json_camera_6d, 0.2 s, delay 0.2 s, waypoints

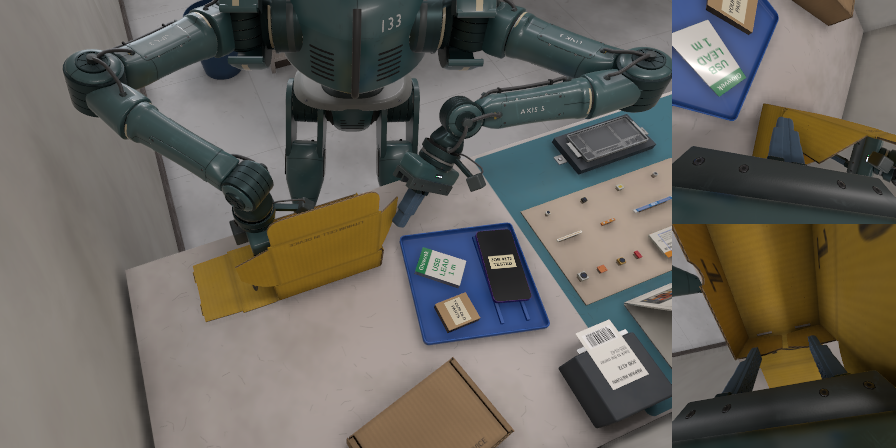R -133 53 890, 0 53 85, 36 79 -50, 66. L 119 -9 868, -43 82 39, -75 -8 -66, 0. Base. Camera 865, -1 -52 -86
{"right": {"position": [-0.133, 0.053, 0.890], "rotation": [0.932, -0.308, 0.192, 0.362, 0.789, -0.497], "gripper": 0.066}, "left": {"position": [0.119, -0.009, 0.868], "rotation": [0.505, 0.572, -0.647, -0.749, -0.083, -0.658], "gripper": 0.000}, "base": [0.000, 0.000, 0.000]}

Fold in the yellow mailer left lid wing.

{"right": {"position": [-0.133, 0.060, 0.903], "rotation": [0.932, -0.315, 0.179, 0.362, 0.797, -0.484], "gripper": 0.068}, "left": {"position": [0.050, 0.006, 0.872], "rotation": [0.543, 0.490, -0.683, -0.749, -0.086, -0.657], "gripper": 0.000}, "base": [0.000, 0.000, 0.000]}
